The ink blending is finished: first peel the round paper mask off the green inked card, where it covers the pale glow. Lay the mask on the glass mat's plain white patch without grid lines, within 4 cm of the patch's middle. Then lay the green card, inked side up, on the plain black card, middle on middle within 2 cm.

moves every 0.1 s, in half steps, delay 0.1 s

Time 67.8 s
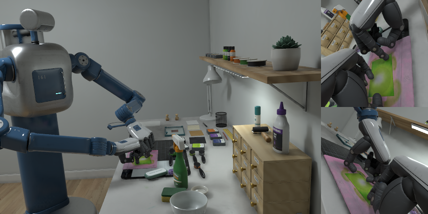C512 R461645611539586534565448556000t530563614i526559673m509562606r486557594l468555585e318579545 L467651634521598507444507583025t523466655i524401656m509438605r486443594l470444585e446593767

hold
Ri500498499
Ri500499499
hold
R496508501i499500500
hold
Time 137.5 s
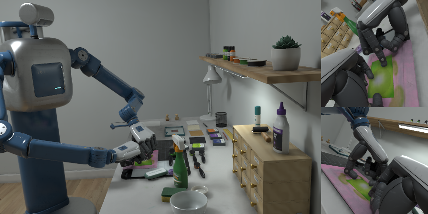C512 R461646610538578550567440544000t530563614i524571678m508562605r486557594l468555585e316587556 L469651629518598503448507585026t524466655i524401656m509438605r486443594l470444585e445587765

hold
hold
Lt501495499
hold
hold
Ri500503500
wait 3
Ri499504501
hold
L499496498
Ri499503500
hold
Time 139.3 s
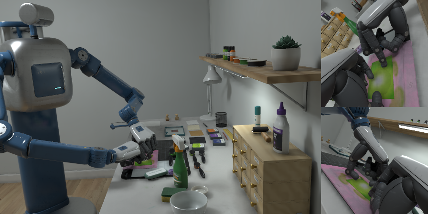C512 R461646610538578550567440544000t530563614i524571678m508562605r486557594l468555585e316587556 L469651629518598503448507585022t524463655i524401656m509438605r486443594l470444585e445587765

hold
Ri499503500 L498496501
L497496503499500502500
L496496505
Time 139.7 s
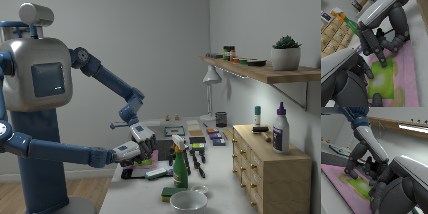C512 R461646610538578550567440544000t530563614i524571678m508562605r486557594l468555585e316587556 L469651629518598503448507585025t523466655i524401656m509438605r486443594l470444585e445587765

L496498507
hold
Ri499504501
hold
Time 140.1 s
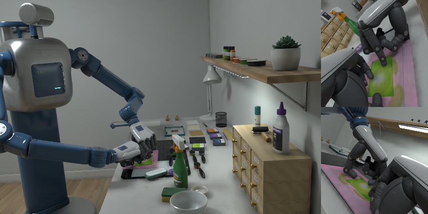C512 R461646610538578550567440544000t530563614i524571678m508562605r486557594l468555585e316587556 L469651630517598503448507585025t523466655i524401656m509438605r486443594l470444585e445587766

hold
R496502501
Ri499503500
R498504501 L498500501
hold
L498502501
hold
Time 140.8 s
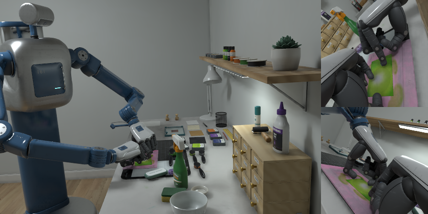C512 R461646610538578550567440544000t530563614i524570678m508562605r486557594l468555585e316587556 L469651630517598503448507585025t523466655i524401656m509438605r486443594l470444585e445587767

Ri499504501 L498500499
hold
L498500499
hold
Ri499503500
hold
L498502499
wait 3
L499500498t501500501
Ri499504501 L499500496
hold
hold
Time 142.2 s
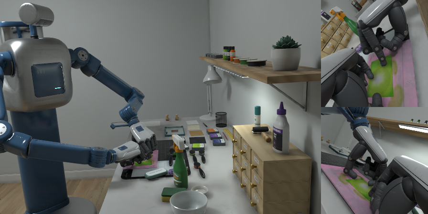C512 R461646610538578550567440544000t530563614i524571678m508562605r486557594l468555585e316587556 L469652630517599503448506585025t523466654i524401656m509438605r486443594l470444585e445587766

Ri499503500
L498502501
hold
hold
L498502499
Ri499504501
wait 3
Ri499503500
hold
L498502499t501501501
hold
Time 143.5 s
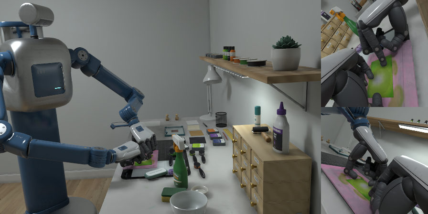C512 R461646610538578550567440544000t530563614i524571678m508562605r486557594l468555585e316587556 L469652630517599503448506585025t523466655i524401656m509438605r486443594l470444585e445587766

hold
hold
Ri499504501 Lt501500501
hold
hold
L498502499
Ri500503500
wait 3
Ri499504501 Lt501499501
L498500499
Re506500510 L498496499t501499500e499498498
Ri499503500 L498496499e499496498
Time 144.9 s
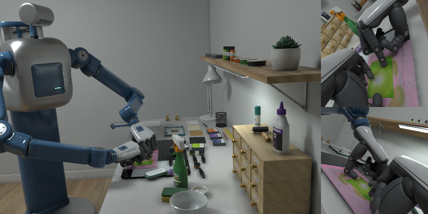C512 R461646610538578550567440544000t530563614i524571678m508562605r486557594l468555585e316587556 L469651629517599503448506585026t523466655i524401656m509438605r486443594l470444585e445587765

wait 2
Lt499500500
L498496501
hold
Ri499504501
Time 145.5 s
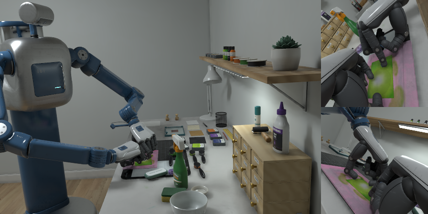C512 R461646610538578550567440543000t530563614i524571678m508562605r486557594l468555585e316586557 L469651629517598503448507585025t523466655i524401656m509438605r486443594l470444585e445586766

L498496499498502499500
L498494501496502499500
Ri499503500 L498496506
hold
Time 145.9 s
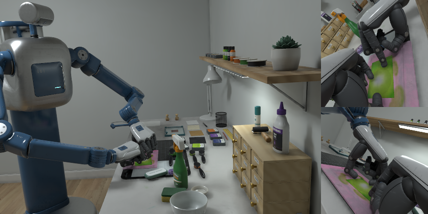C512 R461646610538578550567440543000t530563614i524571678m508562605r486557594l468555585e316586557 L469651630517598501449508586025t523466655i524401656m509438605r486443594l470444585e445586767

L498498501
hold
Ri499504501
hold
L498498501
Ri499503500
hold
L498500499
hold
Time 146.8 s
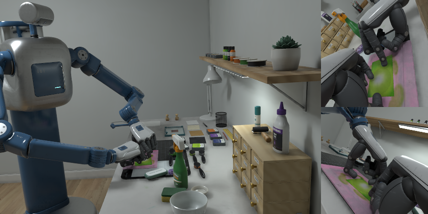C512 R461646610538578550567440543000t530563614i524571678m508562605r486557594l468555585e316586557 L469651630517598501449508586025t523466655i524401656m509438605r486443594l470444585e445586768

Ri499504501 L498502499
hold
hold
Ri499503500 L498500501
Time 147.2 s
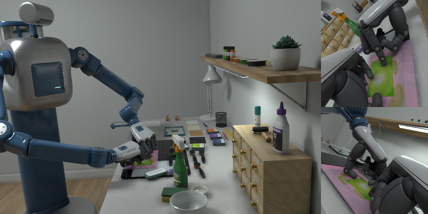C512 R461646610538578550567440544000t530563614i524571678m508562605r486557594l468555585e316586557 L469651630517598501449508586025t523465654i524401656m509438605r486443594l470444585e445586767

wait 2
L498500499
Ri499504501
Lt501501500
hold
Ri499503500 L499500498
hold
L499500498
Lt500501501
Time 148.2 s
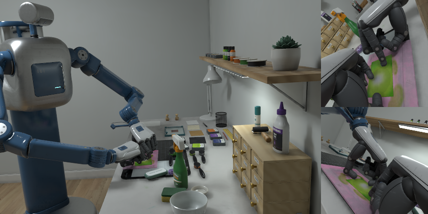C512 R461646610538578550567440543000t530563614i524571678m508562605r486557594l468555585e316586557 L469652630517598501449508586025t524466654i524401656m509438605r486443594l470444585e445586767

hold
Ri499504501
hold
L498500499
Ri499503500
hold
L498500499t501500501
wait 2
Ri499504501 L499500498
hold
Lt501500501
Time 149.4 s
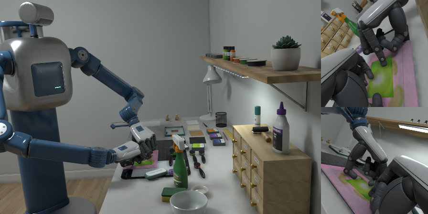C512 R461646610538578550567440543000t530563614i524571678m508562605r486557594l468555585e316586557 L469651629517599501449508586025t523466654i524401656m509438605r486443594l470444585e445586767

hold
Ri499503500
hold
hold
Lt501499501
L499500498
hold
hold
Ri499504501
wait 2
Lt501498500
Ri499503500
Lt502498500
hold
Lt502497500
hold
Ri499504501
L499498498
hold
Ri499503500
hold
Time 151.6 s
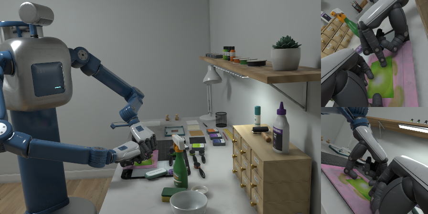C512 R461646610538578550567440543000t530563614i524571678m508562605r486557594l468555585e316586557 L469651629517599501449508586026t523466655i524401656m509438605r486443594l470444585e445586766

hold
hold
Ri499504501 L499496498t502497499
hold
hold
Lt502496499
Ri500503500
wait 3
Ri499504501e508498508 L499494498e499496496
L499492498e499494496
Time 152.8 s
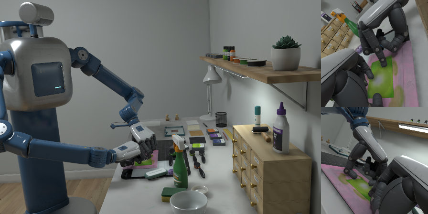C512 R461646610538578550567440543000t530563614i524570678m508562605r486557594l468555585e316586557 L469651629517598501449508586026t524466655i524401656m509438605r486443594l470444585e445586766

L499492498t502496498
Ri499503500
hold
Lt501496499
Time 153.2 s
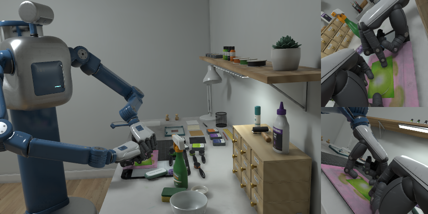C512 R461646610538578550567440543000t530563614i524571678m508562605r486557594l468555585e317585558 L469651629517598501449508586025t524466654i524401656m509438605r486443594l470444585e445585766

Ri499504501
hold
L499494498
Ri499503500 L499492498
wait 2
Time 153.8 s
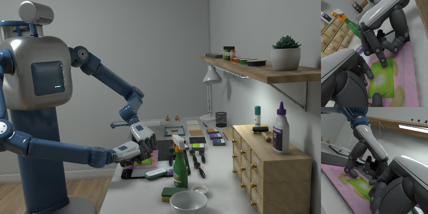C512 R461646610538578550567440543000t530563614i524571678m508562605r486557594l468555585e317585558 L469650629517598501449508586025t524466654i524401656m509438605r486443594l470444585e445585767

hold
Ri499504501 L499494498496498499500
L499492498492498498500
hold
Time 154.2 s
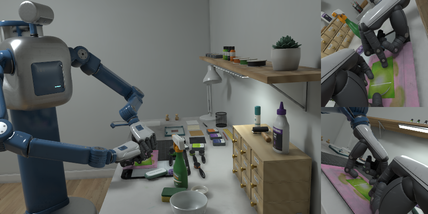C512 R461646610538578550567440543000t530563614i524571678m508562605r486557594l468555585e317585558 L469650629517598500449509585025t523466654i524401656m509438605r486443594l470444585e445585767

L498496499t501497500
Ri499503500
hold
L499496498499500498500
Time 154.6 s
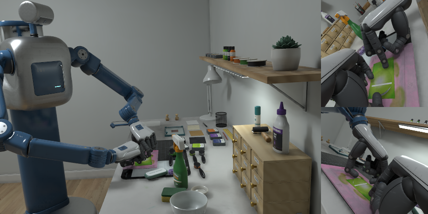C512 R461646610538578550567440543000t530563614i524571678m508562605r486557594l468555585e317585558 L469650629518598498449511585023t524464654i524401656m509438605r486443594l470444585e444585768

L499494498497500497500t501500500
L498494499495502495500t500502500
L498494499495502496500
Ri499504501 Lt499502500
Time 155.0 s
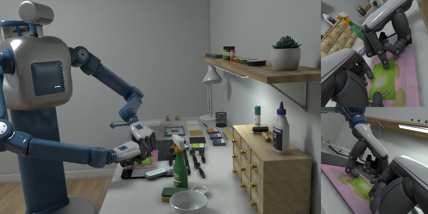C512 R461646610538578550567440543000t530563614i524571678m508562605r486557594l468555585e317585558 L469649629520598496449514585024t525464655i524401656m509438605r486443594l470444585e443585769

hold
hold
hold
Ri499503500 L498496501496500499500
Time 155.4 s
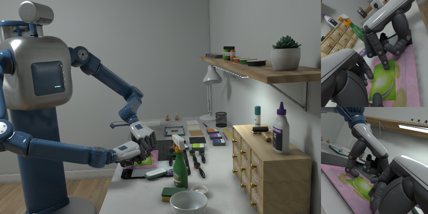C512 R461646610538578550567440543000t530563614i524571678m508562605r486557594l468555585e317585558 L469649628520598495450515585025t524466655i524401656m509438605r486443594l470444585e443585770

L498494501492500498500
L498494501488500499500
L499492502482500497500
L499492502480498498500
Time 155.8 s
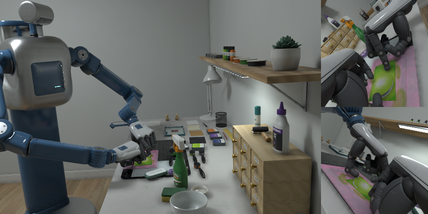C512 R461646610538578550567440543000t530563614i524571678m508562605r486557594l468555585e317585558 L469648628521597490450520584025t524466655i524401656m509438605r486443594l470444585e442585772

L497490503480498498500
Ri499504501 L499490502480500497500
L499492502480500497500
L498492501480500498500
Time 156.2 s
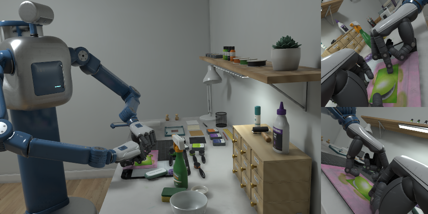C512 R461646610538578550567440543000t530563614i524571678m508562605r486557594l468555585e317586558 L469646628522595476450532580026t524466655i524401656m509438605r486443594l470444585e437586778

L497492503480500498500e470508519
Ri499503500 L499492504482500497500t500499500
L499494504482500497500
hold
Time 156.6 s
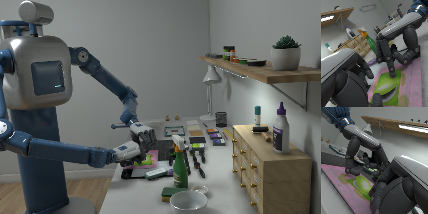C512 R461646610538578550567440544000t530563614i524571678m508562605r486557594l468555585e317585558 L469645628523590464451543575026t524466655i524401656m509438605r486443594l470444585e431587783

hold
hold
hold
hold
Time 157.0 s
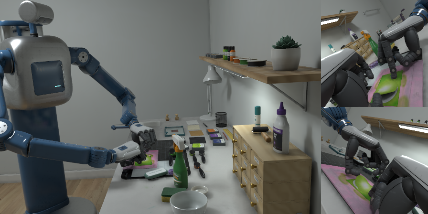C512 R461646610538578550567440544000t530563614i524571678m508562605r486557594l468555585e317585558 L469645628524588459451547573025t524466655i524401656m509438605r486443594l470444585e427589785

Ri499504501 L498496499498500499500
L498494501488500499500
L499492502480500498500t499500500
L499492504476500497500
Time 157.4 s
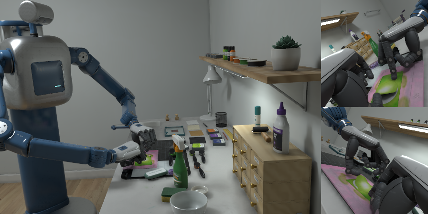C512 R461646610538578550567440544000t530563614i524571678m508562605r486557594l468555585e317585558 L469644627524587456451549572025t524466655i524401656m509438605r486443594l470444585e425590785

Ri499503500 L499490504474498497500
L499494504474498497500t500501500
L499494504476498497500
L499496502478500496500
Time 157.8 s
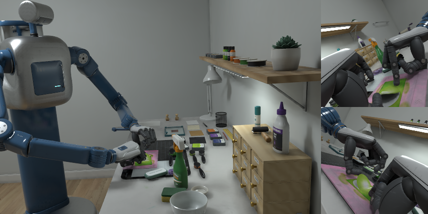C512 R461646610538578550567440544000t530563614i524571678m508562605r486557594l468555585e317585558 L469642627525578442452562562025t523466655i524401656m509438605r486443594l470444585e409599787

L499496502480500497500
L499498502482498497500t500499500
L499500502484498498500
L498500501
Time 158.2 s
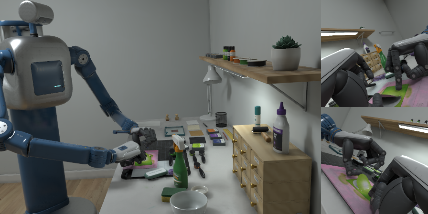C512 R461646610538578550567440544000t530563614i524571678m508562605r486557594l468555585e317585558 L469641627526568431453571553026t524466655i524401656m509438605r486443594l470444585e393607783

Ri499504501
hold
hold
L499500498
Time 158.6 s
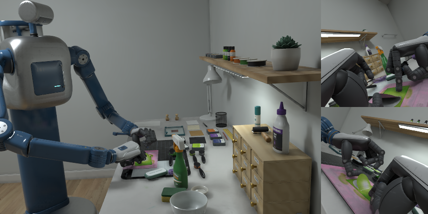C512 R461646610538578550567440544000t530563614i524571678m508562605r486557594l468555585e317585558 L469641627526565429453573550025t524465655i524401656m509438605r486443594l470444585e388610781

Ri499503500 L498502493
L496502491501506498500t500501500
L497504489504512495500
L496504486507520491500
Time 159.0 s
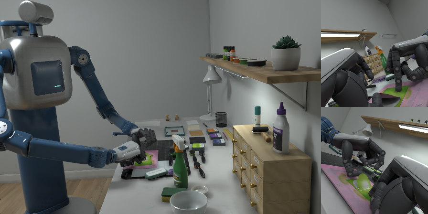C512 R461646610538578550567440544000t530563614i524571678m508562605r486557594l468555585e317585558 L469641626525566429454573551024t523465655i524401656m509438605r486443594l470444585e390609781

L494506484509526490500
L494506484511532491500
L494506484511534489500
L496506486510534488500
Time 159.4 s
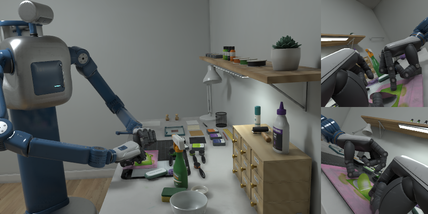C512 R461646610538578550567440544000t530563614i524571678m508562605r486557594l468555585e317585558 L467642623517570430467571563025t525465654i524401656m509438605r486443594l470444585e410600785

L495506488510532488500t498501500
Ri499504501 L496506491507528490500t497501500
L498504493507524491500
Lt496502501
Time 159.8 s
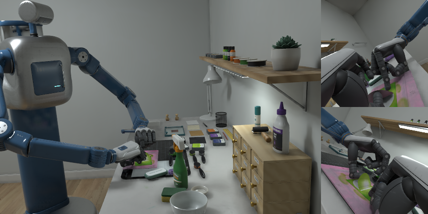C512 R461646610538578550567440544000t530563614i524571678m508562605r486557594l468555585e317585558 L466643621508575434486567573025t526465654i524401656m509438605r486443594l470444585e430586785

Ri500503500 L500502500499506496500
hold
hold
L500502500500504500500t500499500i500502500
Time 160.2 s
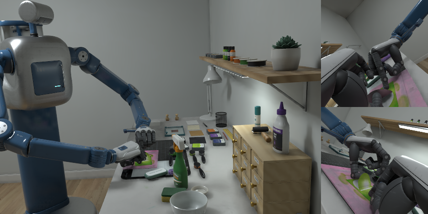C512 R461646610538578550567440544000t530563614i524571678m508562605r486557594l468555585e317585558 L466643621506576435493565575024t523465655i524401656m509438605r486443594l470444585e435583784

L500502500502504501500t501495500i500505500
Ri499504501 L500502500504502499500
L498500499506502500500t501496500i501505500
L496498501506502500500i501505500
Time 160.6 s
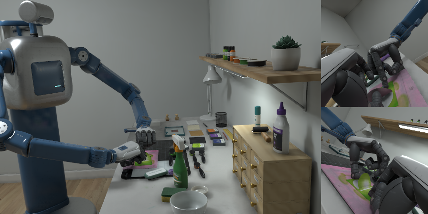C512 R462646610538578550567440544000t530563614i524571678m508562605r486557594l468555585e317585558 L466644621505577437493564577019t524461655i524404657m509438605r486443594l470444585e438580783

Ri499503500 L498498501506500500500i501505500
L498498501506500500500t500498500i500505500
L498498501506500500500t500497500i500505500
L499500504t500497500i500505500
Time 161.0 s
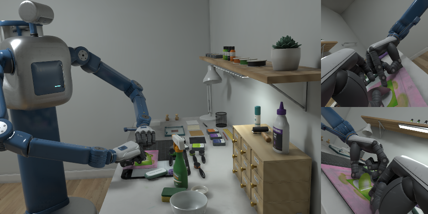C512 R461646610538578550567440544000t530563614i524571678m508562605r486557594l468555585e317585558 L466644622505580440494560580014t524459655i525410657m509438605r486443594l470444585e443575783

L496502505502500501500t500497500i501505500
L498500508t500497500i501505500
L498502508t500496500i501506500
L498502506t500496500i500505500
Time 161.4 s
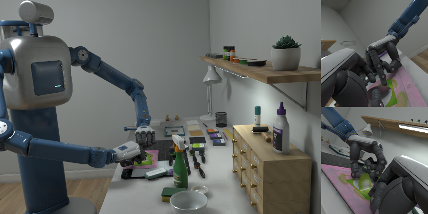C512 R461646610538578550567440544000t530563614i524571678m508562605r486557594l468555585e317585558 L466645623505581442493558581008t524456655i526415657m509439605r486443594l470444585e444573783

Ri499504501 L496502505t500496500i500506500
L496502505t500496500i500506500
Lt500496500i501506500
Ri499503500 Lt500496499i501505499
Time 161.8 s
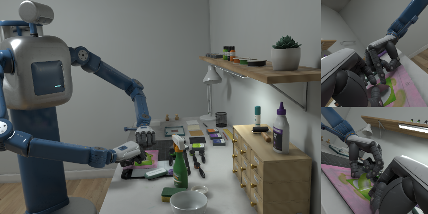C512 R461646610538578550567440544000t530563614i524571678m508562605r486557594l468555585e317585558 L466645624505581442494558581000t524451655i526421658m509439605r486443594l470444585e443574784

Lt500495499
Lt500495500
Lt500496500
Lt500496500
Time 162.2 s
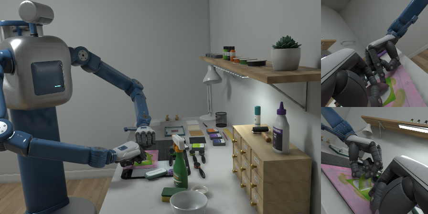C512 R461646610538578550567440544000t530563614i524571678m508562605r486557594l468555585e317585558 L466646624505581442493558581000t524446654i527426657m509439605r486443594l470444585e443574784

Lt500500499
Lt500498498i500503498m500500499r500500498l500500499
Ri499504501 L499496498504500501500t501496498i501506497m500500496r500500496l500500496
L497494495506500500500t501494498i501506497m500500495r500500496l501500496
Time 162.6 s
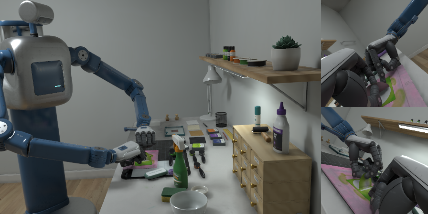C512 R461646610538578550567440544000t530563614i524571678m508562605r486557594l468555585e317585558 L466646624505581442493558581000t524445654i527425657m509439605r486443594l470444585e443574784

L498490493506500500500m500500495r500500496l501499496
Ri499503500 L495492495506500500500t501495498m500500495r500500496l501499496
Ri499502500 L497490495m500500496r500500496
L497490497504500501500m500500496r500499496l500499497
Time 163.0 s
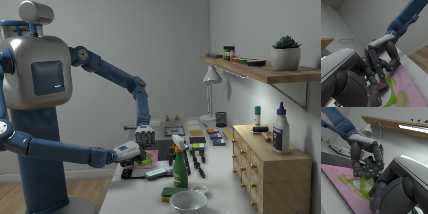C512 R461646610538578550567440544000t530563614i524571678m508562605r486557594l468555585e317585558 L466645623505584445493555583000t525443654i527427656m509438599r486443588l470443580e449568782

Ri499503501 L497490497506500502500m500500496r500499496l500499497
L499490498m500500496r500499496l500499497
Ri499503500 L499492498m500500496r499499496l500499497
Ri500500499 L496496501502502501500m500499496r499499497l500499497
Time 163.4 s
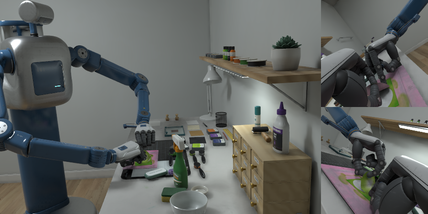C512 R461646610538578550567440544000t530563614i524572678m508562605r486557594l468555585e317585558 L466643622505585448493552585000t525444654i527427656m509438594r486442583l470442575e453563780

Ri500502500
Ri500499499 Lm500498498r500498498
Ri500497499
L498496499
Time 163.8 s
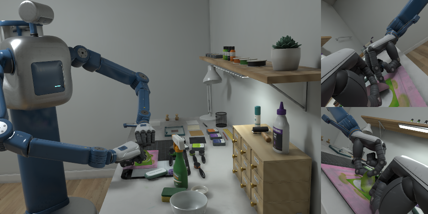C512 R461647610538578550567440544000t530563614i524574678m508562605r486557594l468555585e317585558 L466643623504586449493551586000t525444654i527427656m509437590r486441580l469441573e454562780

Ri500495499 L499494498
R496504501 L497490497
Ri501495499 L497486497498498499500
Ri501494499 L498486499
